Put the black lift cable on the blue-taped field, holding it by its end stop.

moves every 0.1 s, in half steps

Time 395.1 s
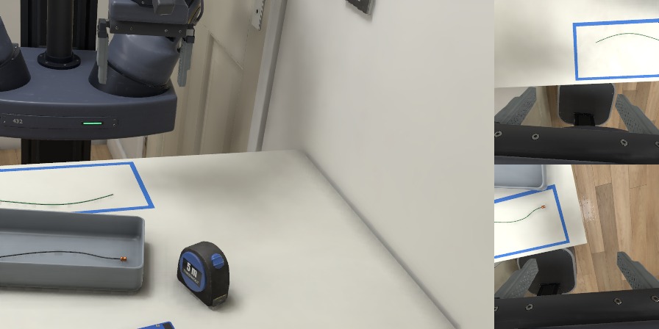C529 R382616479500600500403500476110e356538551 L477614513500600500403500476110e498534586

R499498502 L499498502
L501500498500496500500
L501502490500492500500
L504506474500484500500
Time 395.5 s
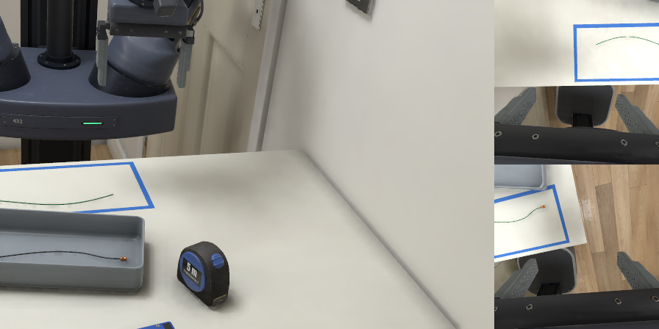C529 R382615479500600500403500476110e356538551 L477614512500600500404500473110e498534585

L504510457500474500500
L505514447500466500500
L506514443498462499460
L505514441498462499460
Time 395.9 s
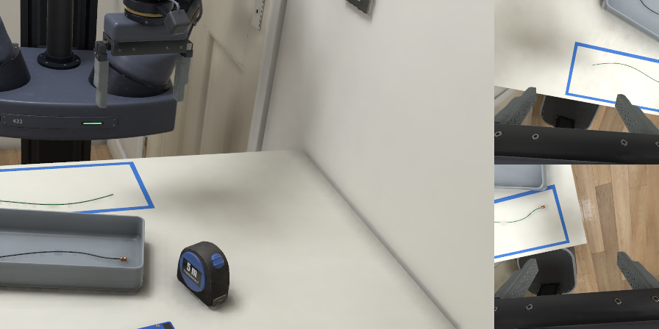C529 R382616479500600500403500476110e356538551 L478617502500600501412500453110e495537575

L506514439498462499460
L505514441500462500500
L505514441500460500460
L505514441498462499460
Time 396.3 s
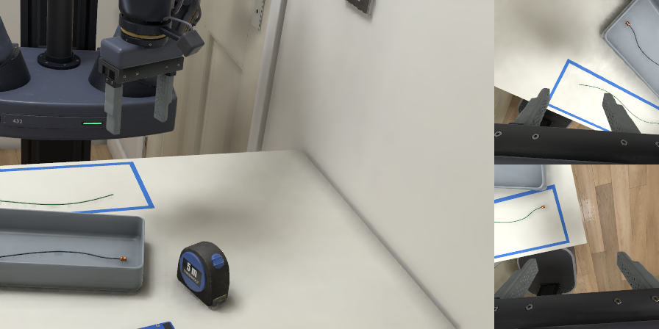C529 R382616479500600500403500476110e356538551 L479621487500600501431501427066e491542563

L505516441498462499460
L507518440498460501461
L506520443498462501500
L506522443498462499500
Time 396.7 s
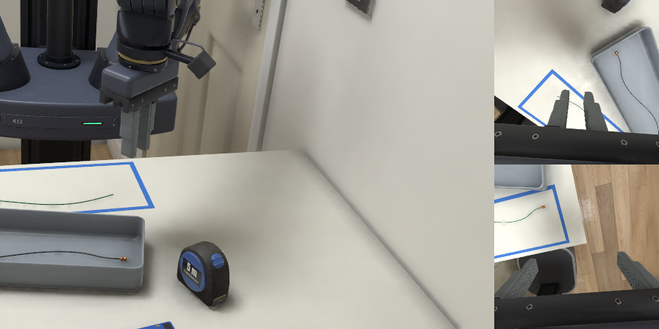C529 R382616479500600500403500476110e356538551 L480624476500600500451500413019e487550553

L504524445500462500500
L504528445500462500500
L505530447498462499500
L505534449498462499500
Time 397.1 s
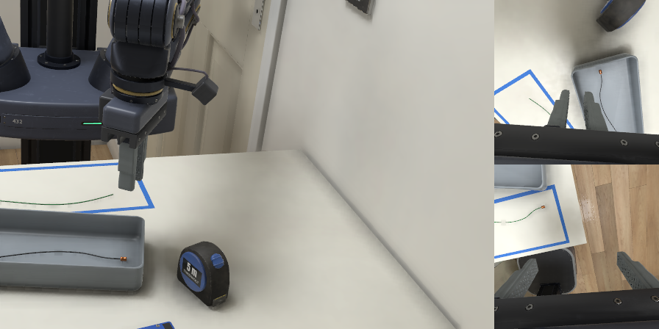C529 R382616479500600500403500476110e356538551 L481631463500600500480500402020e483561542

L504536451498462499500
L503540455498464499500
L503542461500464500500
L505536470500470500500
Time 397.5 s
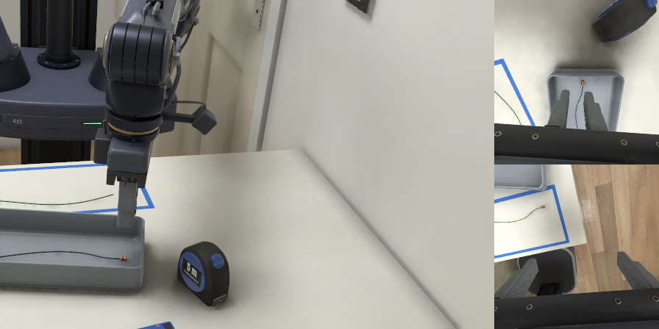C529 R382616479500600500403500476110e356538551 L482639453500600501507501400020e481575533

L503524482498480499500
L502512492498490501500
hold
L499500502500498500500
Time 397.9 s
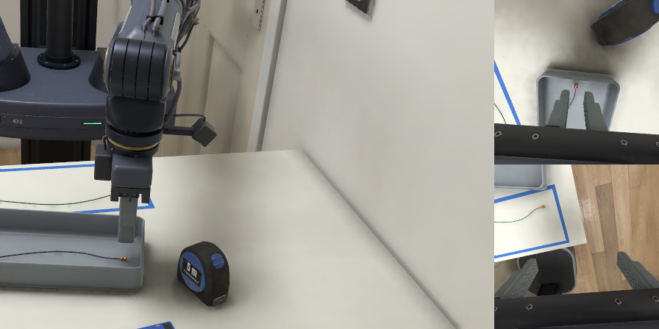C529 R382616479500600500403500476110e356538551 L482642451500600500513500401020e481581530

hold
hold
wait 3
L503498505
hold
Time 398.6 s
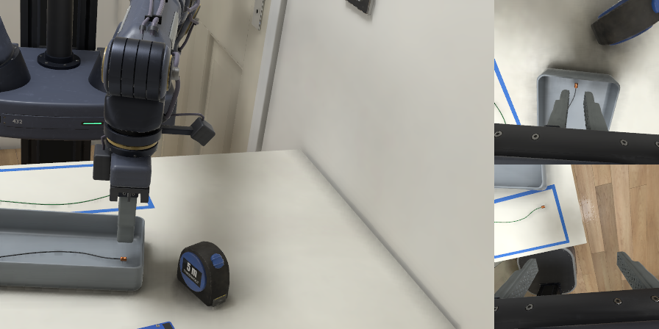C529 R382616479500600500403500476110e356538551 L482642451500600500514500401020e480581530

hold
hold
L499504504
L501512504
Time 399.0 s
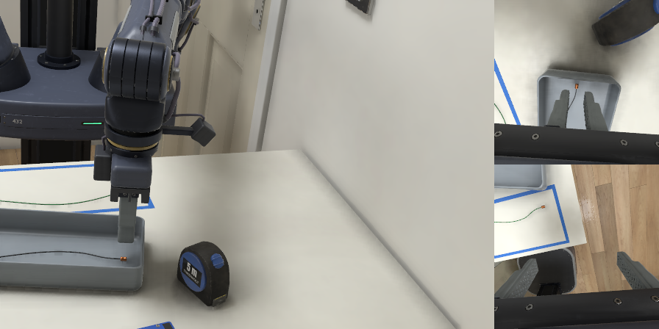C529 R382616479500600500403500476110e356538551 L482643452500600500514500401020e480580530

L501526504
L501536502
L501536502
L501530502
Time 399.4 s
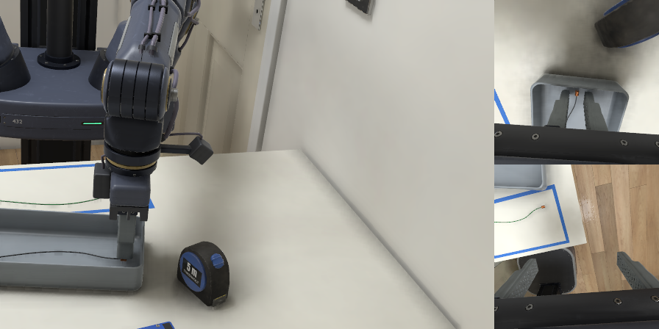C529 R382616479500600500403500476110e356538551 L482649452500600500514500401020e481581530

L501522502
L499514502
L499506502
hold
